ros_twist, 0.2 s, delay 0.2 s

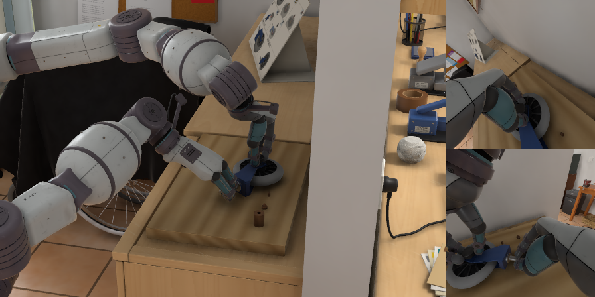R 843 -124 61, 40 41 -82, 71 -71 0, 4, tips 22 45 153, 30 67 154, 6 70 154. L 912 -18 90, -1 -1 -100, -32 -95 1, 21, tips 21 -37 153, 30 -79 155, 6 -77 154. Camera 984 -1634 916, -9 89 -45, 100 10 0

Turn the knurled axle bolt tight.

right_twist: {linear: {x: 0.000, y: -0.001, z: 0.000}, angular: {x: 0.00, y: 0.00, z: 0.00}}
right_gripper: {position: 0.000}
right_thumb: {thumb_x: 0.000, thumb_y: 0.000, thumb_z: 0.000}
right_index: {index_x: 0.000, index_y: 0.000, index_z: 0.000}
right_middle: {middle_x: 0.000, middle_y: 0.000, middle_z: 0.000}
left_twist: {linear: {x: -0.003, y: -0.002, z: -0.001}, angular: {x: -0.02, y: -0.01, z: -1.80}}
left_gripper: {position: 0.004}
left_thumb: {thumb_x: 0.003, thumb_y: -0.028, thumb_z: -0.018}
left_index: {index_x: 0.001, index_y: 0.017, index_z: -0.010}
left_middle: {middle_x: 0.000, middle_y: 0.011, middle_z: -0.009}
